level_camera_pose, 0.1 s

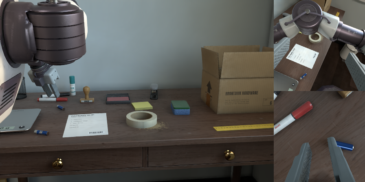R -353 328 1109, 17 89 43, 93 0 -36, 29. L -368 -84 756, 79 50 35, 36 8 -93, 104. Camera 379, 0 27 96, 100 0 0
R412582527517589543593500464029 L408479439579550535536508407104

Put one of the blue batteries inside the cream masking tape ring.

R413582526509590544598500480029
